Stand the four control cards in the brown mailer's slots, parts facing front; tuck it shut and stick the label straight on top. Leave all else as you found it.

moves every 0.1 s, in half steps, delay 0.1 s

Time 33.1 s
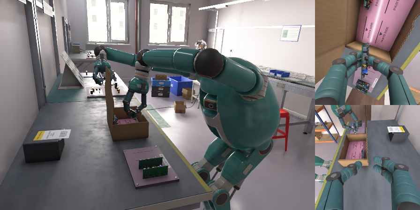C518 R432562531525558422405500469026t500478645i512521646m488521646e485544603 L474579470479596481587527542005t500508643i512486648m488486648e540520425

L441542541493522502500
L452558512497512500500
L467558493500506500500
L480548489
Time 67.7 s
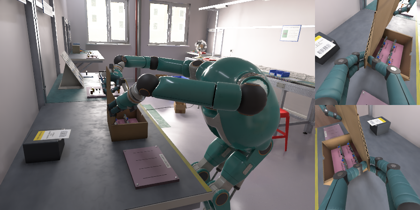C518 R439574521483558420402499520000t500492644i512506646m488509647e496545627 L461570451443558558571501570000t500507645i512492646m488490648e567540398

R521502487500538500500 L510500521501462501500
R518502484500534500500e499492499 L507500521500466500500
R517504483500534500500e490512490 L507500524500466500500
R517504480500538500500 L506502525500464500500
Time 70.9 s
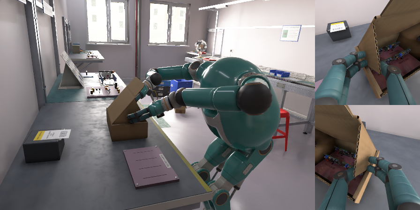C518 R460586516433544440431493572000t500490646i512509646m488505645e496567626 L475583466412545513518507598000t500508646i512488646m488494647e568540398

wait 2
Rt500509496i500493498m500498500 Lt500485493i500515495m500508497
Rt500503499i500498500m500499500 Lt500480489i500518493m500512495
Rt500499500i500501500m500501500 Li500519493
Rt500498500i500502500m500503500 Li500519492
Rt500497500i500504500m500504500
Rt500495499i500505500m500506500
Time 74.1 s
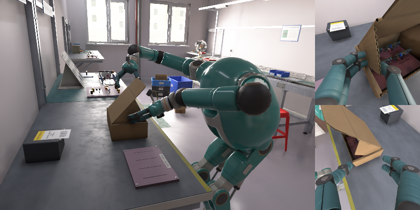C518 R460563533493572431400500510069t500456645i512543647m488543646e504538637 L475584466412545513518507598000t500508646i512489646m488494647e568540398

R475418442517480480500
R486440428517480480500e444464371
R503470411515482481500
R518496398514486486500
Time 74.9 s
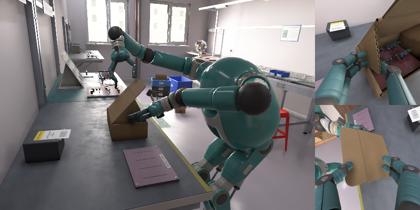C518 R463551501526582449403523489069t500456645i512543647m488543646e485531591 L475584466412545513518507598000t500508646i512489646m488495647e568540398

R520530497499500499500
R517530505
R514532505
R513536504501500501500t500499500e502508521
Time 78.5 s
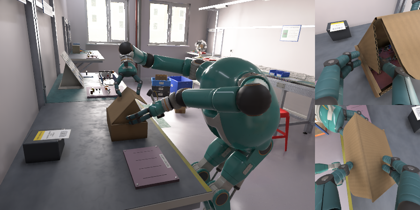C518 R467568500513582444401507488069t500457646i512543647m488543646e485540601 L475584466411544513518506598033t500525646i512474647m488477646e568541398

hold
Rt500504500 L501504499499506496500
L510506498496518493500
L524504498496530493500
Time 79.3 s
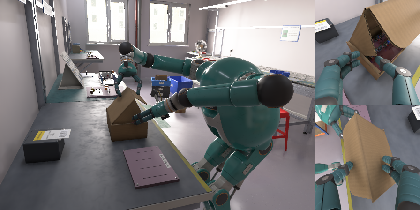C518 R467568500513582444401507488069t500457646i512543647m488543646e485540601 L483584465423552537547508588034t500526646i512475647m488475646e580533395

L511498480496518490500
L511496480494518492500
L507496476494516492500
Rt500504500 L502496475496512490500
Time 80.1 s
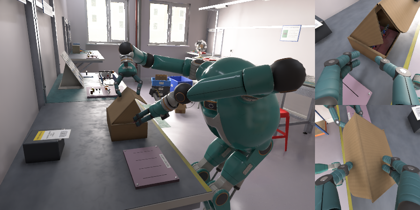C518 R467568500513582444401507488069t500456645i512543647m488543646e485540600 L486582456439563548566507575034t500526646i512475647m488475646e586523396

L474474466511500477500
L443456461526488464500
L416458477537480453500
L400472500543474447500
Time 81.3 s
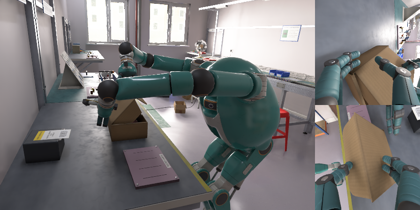C518 R467568500513582445401507488070t500456646i512543647m488543646e485540600 L445584466475565572504427568034t500526646i512475647m488475646e535536425

R496508499499500504500 L498556534501496496500
R496516499499502510500 L507540524
R494524500497502511500 L510524515
R493530499496502513500t500503499 L509510506
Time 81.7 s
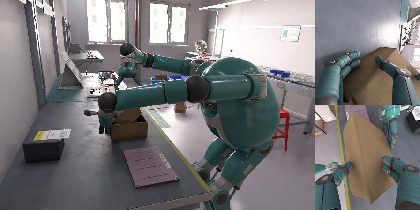C518 R467569500509582444401503488070t500456646i512543647m488543646e485540601 L445595474476565572500425567034t500526646i512475647m488475646e532542429

R493532499496502516500 Le503490497
R493532499497502514500
R493530499497500514500t500503500
R496532499495500517500
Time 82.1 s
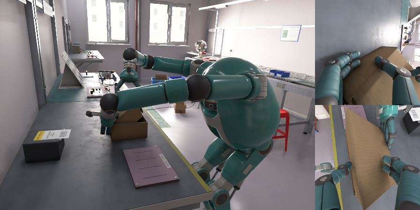C518 R466575500501581441401493489070t500456645i512543647m488543646e486543604 L446595474476565572500426567034t500526646i512475647m488475646e533541428

R500532500493502521500
R503528503495502523500t500504501
R506526506495500523500 Lm500500501
R509524506495500520500
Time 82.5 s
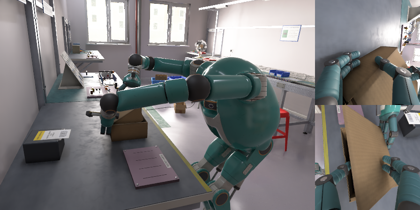C518 R467580500490578438403478489070t500456645i512543647m488543646e487545609 L446595474476565572500425567034t500526646i512475647m488475646e533541428

R511522505496502513500 L500502500
R514516503
R514514500501500496500m500497501
R515514496505500486500m500494501e496496487
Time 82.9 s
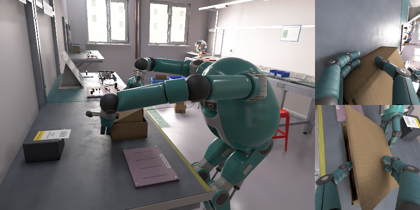C518 R470583500484575436405470490072t500457646i512543647m488549646e488547612 L446595474476565572500426567034t500526646i512475647m488475647e533541428

R518514495507500479500m500496501 Lm500500499
R518512495507500476500t500505500i500496500m500491501
R517512497508500474500t500506500i500495500
R513510498507500476500t500504499
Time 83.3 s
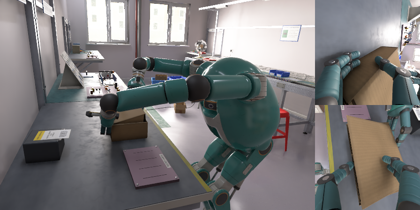C518 R473585500494579439402484489071t500460646i512541647m488555646e487546610 L446595474476565572500426567034t500526646i512475647m488475646e533541428

R510510501505500477500t500495500i500503500m500488500
R509510503505500480500t500494500m500488500
R506510503505498486500m500488500
R506512503504498490500m500486500
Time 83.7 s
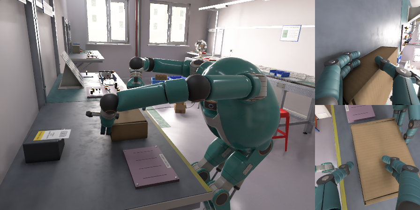C518 R475585500504581442401497489072t500457646i512542647m488551646e486547608 L446595474476565572500426567034t500526646i512475647m488475646e533541427

R506514503503500491500m500484500
Rm500482500
Rm500481500
R504514501m500480500
Rm500479499
R506510503m500479499
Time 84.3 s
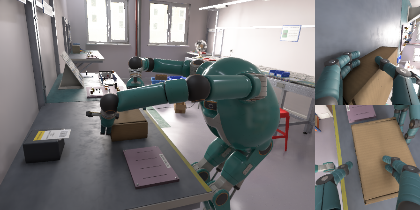C518 R475585500505581442401498488073t500456646i512543647m488549646e486547607 L446595474476565572500426567034t500526646i512475647m488475646e533541428

R506502503m500480499
R508494500
R518488495m500490500
R531484491m500503501
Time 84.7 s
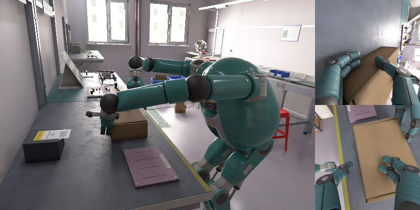C518 R476585500507582443401500488064t500456646i512543647m488531645e486547607 L446595474476565572500426567034t500526646i512475647m488475646e533541428

R542490485m500512502
R545498485m500514501
R537504488
R524510493
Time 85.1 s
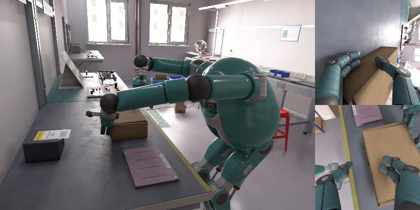C518 R485582498507582443401501489067t500456646i512543647m488538647e486545605 L446595474476565572500426567034t500526646i512475647m488475646e533541428

R510516496
R501518499e500502497
R499518501
R499520501m500501501
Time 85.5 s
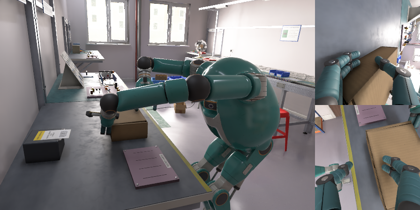C518 R488584496507582443401501489069t500456646i512543647m488542646e486546605 L446595474476565572500426567034t500526646i512475647m488475646e533541428

Rm500502501
hold
hold
R500508500t500507500i500492500m500492501 L494494497
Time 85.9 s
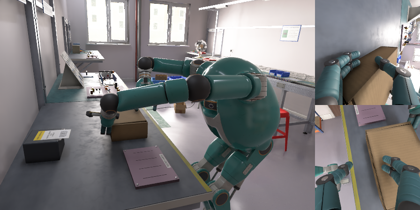C518 R488585496506581442401499488069t500456646i512543647m488541646e486546605 L446595474476565572500425567034t500526646i512475647m488475646e533541428

R499496501504502493500t500512500i500488500m500488501 L491484494501498499500m500500501
R490480504506508491500t500512500i500488500 L493464485503492494500
R482466507510514490500t500512500i500488500m500488500 L497444472507484487500
R468462510518524487500t500512500i500488500m500488500 L504424459511472480500
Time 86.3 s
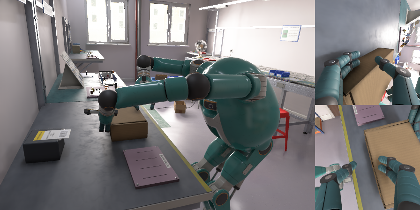C518 R486582497507583445400503492048t500467646i512532647m488532647e485544604 L444590471475564572495424565035t500526646i512475647m488475647e532540428

R452472515525534483500t500513500i500488500m500488500 L509422450515462473500
R444480518527540481500t500502500i500499500m500499500 L506432448523450464500m500500499
R442484519528544483500t500507498i500495499m500495499 L501452453529442456500
R441484521531546485500t500504500i500496500m500496500 L495468456535434450500e524470481
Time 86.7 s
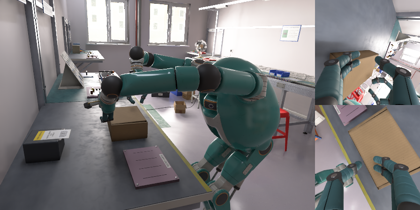C518 R476576501505591459403515520028t500477646i512522647m488523647e485538599 L445574461466561572458422546034t500526646i512475647m488475647e539531422

R442484519529546487500t500506498i500496499m500496499 L492478459539432448500
R441484518530548490500t500511496i500491497m500492497 L491482458543430447500
R441486518530548492500t500501500i500499500m500499500 L489484456547432446500
R441484518530548495500t500505499i500495499m500495499 L488482458551434447500
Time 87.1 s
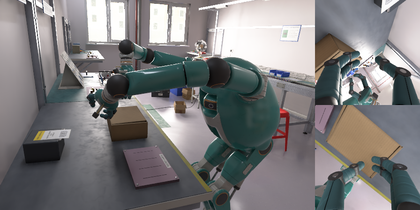C518 R463573506503598480418515556012t500487643i512516645m488516645e485531589 L443569452453555569419441492034t500526646i512475647m488475646e544526418

R442486519528546497500t500495503i500502502m500501502e508472443 L489484459553434448500
R449488515524540498500e510472446 L491484461554438450500
R458490512518534501500e508482452 L491484458559438451500
R475494509513520501500 L488490458563440452500
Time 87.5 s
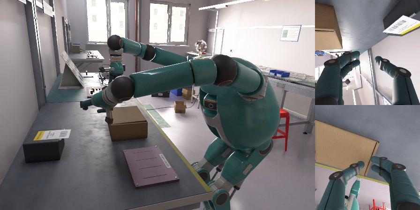C518 R451570510502600498441503581016t500483645i512516647m488516646e486525577 L441565442441548565423489438035t500526646i512475647m488475646e548524415

R487496504507510501500t500499500 L487492456564442454500
L485502458567446454500
L482506458570448456500e499508499
L481510456573448459500
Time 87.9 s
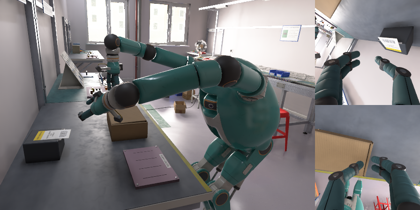C518 R448569511502600503448499585017t500482646i512517647m488517647e487525572 L437564433430539559461548422035t500526646i512475647m488475646e550524413

L482510458574450461500
L485516461576454462500
L487520465574458466500
L491526475563466472500
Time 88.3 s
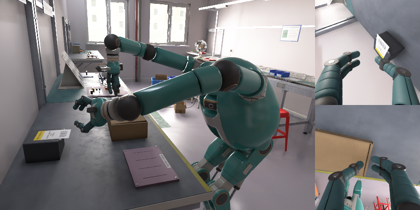C518 R448569511502600503447499585018t500482646i512517647m488517647e487525572 L433567424420530552505590456035t500526646i512475647m488475646e550527412

L496526487548474479500
L499518496527486490500
L499510499510494496500
hold
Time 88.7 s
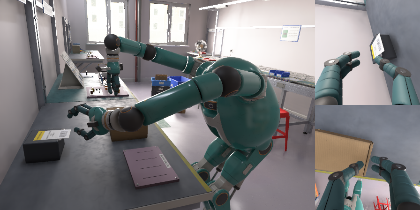C518 R448569511502600502447499585018t500482646i512517647m488517647e487525572 L432571421416526547522597487035t500526646i512475647m488475646e550531410

hold
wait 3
R501500499 L503498500
hold
hold
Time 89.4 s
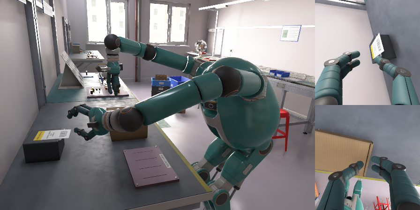C518 R448569511502600503447499585018t500482646i512517647m488517647e487525572 L432571421416526547523597487035t500526646i512475647m488475646e550531410

hold
L497514503t500495500i500504500m500503500
L496530507500502500500i500505500m500504500
L495548511t500495500i500505500m500504500
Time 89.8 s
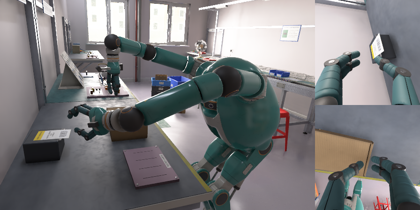C518 R449569511502600502447499585018t500482646i512517647m488517647e487525572 L432572421416526547523597487033t500525646i512475647m488475646e550531410

L490558516500502500500i500504500m500504500
L481554520500502500500t500495498i500503499
L472540523500502500500t500499500i500501500
L465526525
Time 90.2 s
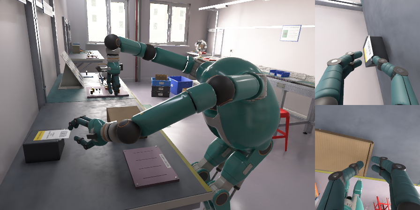C518 R449569511502600503447499585018t500482646i512517647m488517647e487525572 L430583424416526548522597487023t500520645i512481646m488480646e546539412

L461516523
L465510519
L475508515
L487504507
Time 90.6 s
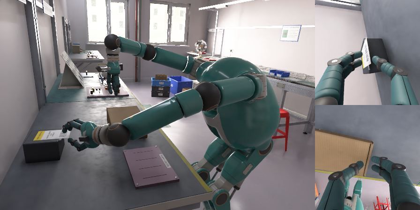C518 R448569511502600503447499585018t500482646i512517647m488517647e487525572 L422588429417526549522597487022t500520646i512481647m488481646e538546419

hold
hold
hold
Lt500495500i500505500m500504500
hold
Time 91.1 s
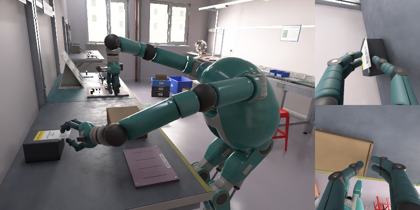C518 R449569511502600502447499585018t500482646i512517647m488517647e487525572 L421588430417526549522597487022t500520646i512481647m488481646e537547421

Lt500495500i500505500m500504500
Lt500495500i500505500m500504500
Lt500495500i500505500m500504500
Lt500495500i500505500m500504500
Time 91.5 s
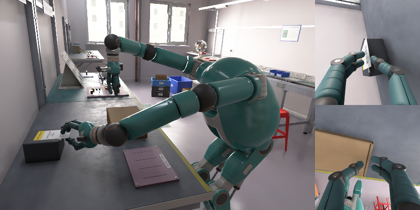C518 R449569511502600502447499585018t500482646i512517647m488517647e487525572 L421588430417526549522597487010t500513646i512487647m488485646e537547421

Lt500495500i500505500m500504500
Lt500495500i500505500m500504500
Lt500496500i500505500m500504500
Li500504500m500504500
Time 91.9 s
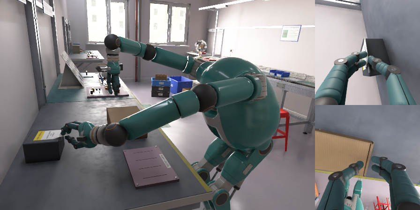C518 R449569511502600502447499585018t500482646i512517647m488517647e487525572 L421588430417526549522597487000t500508646i512492647m488490646e537547421

Lt500497499i500502499m500501500
Lt500494497i500504498m500503499
Lt500491495i500506497m500505497
Li500506497
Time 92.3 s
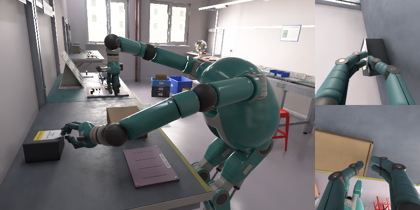C518 R449569511502600502447499585018t500482646i512517647m488517647e487525572 L421588430417526549522597487000t500507646i512493647m488491647e537547421

Lt500491496i500507497m500506497
L500496500
L500490500
L500482500
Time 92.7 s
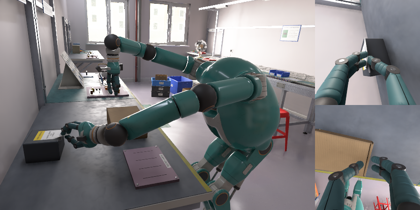C518 R448569511502600502447499585018t500482646i512517647m488517647e487525572 L421588430417526549522597487000t500506645i512493647m488491646e537547421

L500470500
L500456500
L507444507501500501500
L517442517503500503500
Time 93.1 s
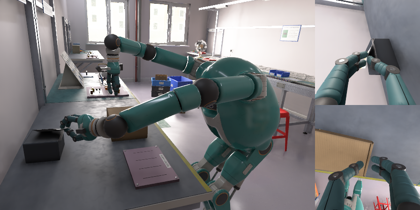C518 R448569511502600502447499585018t500482646i512517647m488517647e487525572 L421580430417526549522597487000t500505645i512493647m488491646e538543420

L532454533506498506500
L549470553509498508500
L560480564510498510500
L565486568513498510500
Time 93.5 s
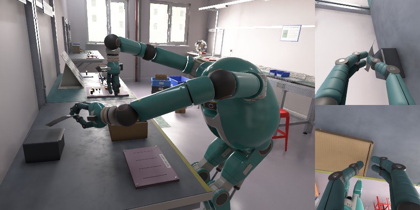C518 R449569511502600502447499585018t500482646i512517647m488517647e487525572 L429571439415519548518598492000t500505645i512493647m488491646e547534412

L556488563511498508500e553538457
L540492545507498507500e535536473
L527496532503500506500
L522498527504500504500
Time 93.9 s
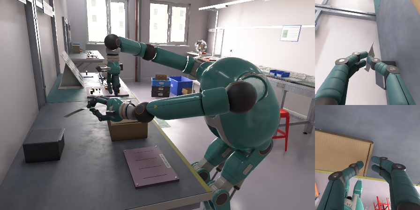C518 R449569511502600502447499585018t500482646i512517647m488517647e487525572 L440568450413511547512599499000t500505645i512493647m488491646e559541402

L520496525504500504500
L520498528504502504500
L522496529504502504500
L526498531504500504500e523620502
